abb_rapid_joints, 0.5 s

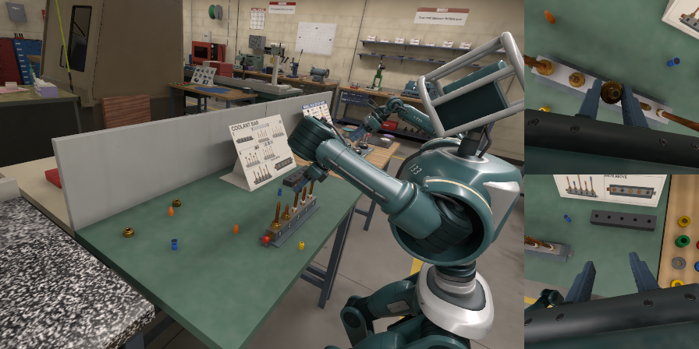R joints 83 99 -57 119 -78 74 2, 400 -405 265, 58 21 -79, 35 -94 1, 50. L joints 113 10 -107 108 -101 80 108, 453 -4 146, 50 9 -86, 17 -99 0, 29. Torso joints 371. Base. Camera 118 833 586, 46 -78 -42, -83 -54 10
T_ROB_R: MoveAbsJ [83.2,99.4,-57.2,119.2,-77.6,74.0,2.1], vmax, fine, tool0;
T_ROB_R: g_MoveTo 50.1;
T_ROB_L: MoveAbsJ [113.2,10.2,-107.1,107.6,-101.4,79.8,108.0], vmax, fine, tool0;
T_ROB_L: g_MoveTo 29.0;
Set_torso [371.3];
Set_base [0.0,0.0,0.0];

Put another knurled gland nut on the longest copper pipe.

T_ROB_R: MoveAbsJ [83.2,99.3,-57.1,119.1,-77.7,74.1,2.1], vmax, fine, tool0;
T_ROB_L: MoveAbsJ [106.2,7.9,-114.9,107.8,-111.5,73.6,112.9], vmax, fine, tool0;
T_ROB_L: g_MoveTo 0.3;
Set_base [0.1,0.0,0.0];
